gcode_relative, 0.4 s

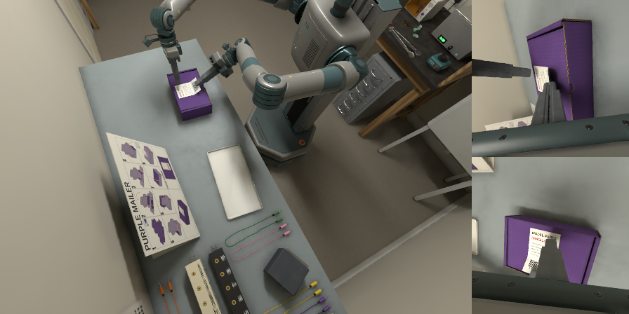R 753 -56 112, -1 34 -94, 3 -94 -34, 0. L 663 -30 99, 82 3 -57, -57 -2 -82, 0. Base. Camera 839 679 960, -23 -32 -92, -93 35 11

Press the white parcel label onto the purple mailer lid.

T1 G91 G1 X-1.9 Y19.8 Z-23.9
T2 G91 G1 X0.3 Y0.5 Z-1.2 A0.0 B0.0 C0.0 S14.0
